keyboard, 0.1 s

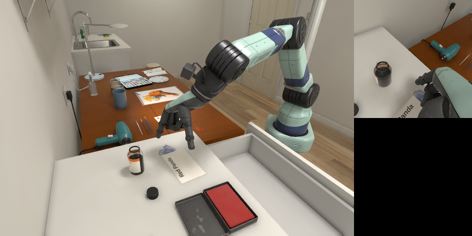R -10 322 459, -14 91 -38, -75 16 64, 72, tips 15 -12 123, 16 106 124, 6 44 74, -10 40 66, -21 39 60. Camera 1357, 0 49 87, 100 1 0

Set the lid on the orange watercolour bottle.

> r3 s8 k1 e1 j2
